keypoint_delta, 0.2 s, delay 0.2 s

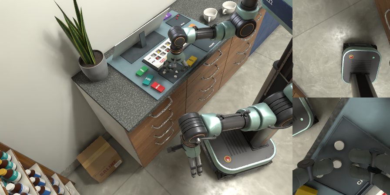R 47 859 749, -5 100 1, -99 -5 13, 18, tips 0 -18 129, 12 17 130, -12 17 131. L 64 794 267, 0 100 0, -25 0 97, 126, tips 0 75 145, 12 -74 147, -12 -74 147. Base. Camera 918, -11 82 56, 99 13 0

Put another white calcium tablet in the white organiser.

R500511498495499501504500499i500501500m500500500 L501499501500501499500501499 B500500500
